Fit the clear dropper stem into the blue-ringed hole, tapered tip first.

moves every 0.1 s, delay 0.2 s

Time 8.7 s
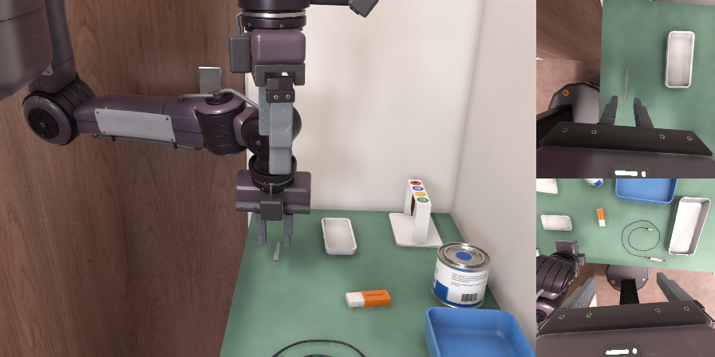C524 R506548386500600500509500400110e485428331 L508607437503597525599500489028e422556456

L499505499
L499511499
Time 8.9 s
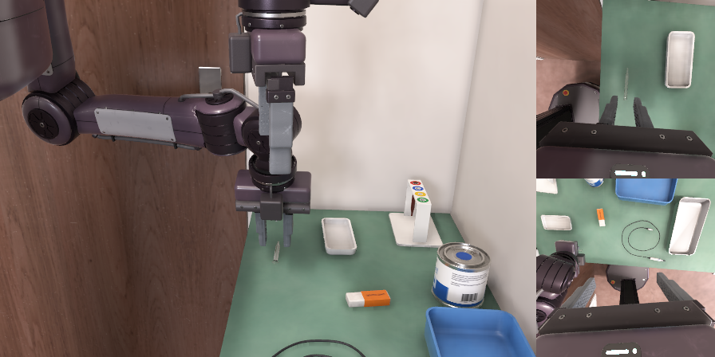C524 R506548386500600500509500400110e485428331 L508607437503597525599500489028e422556456

L500514500501500501500
L500514499
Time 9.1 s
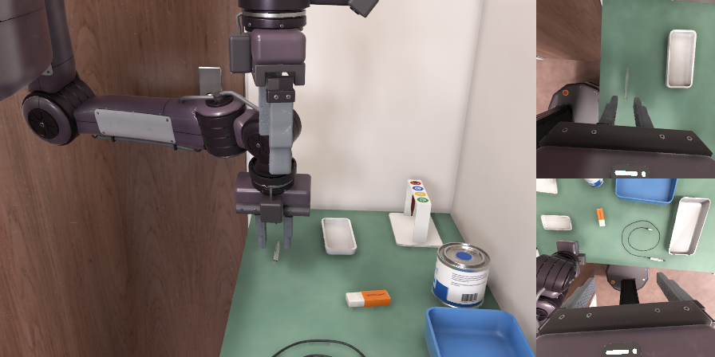C524 R506548386500600500509500400110e485428331 L508609437503597525599500490028e422556456

L499512499500500500500
L499509500
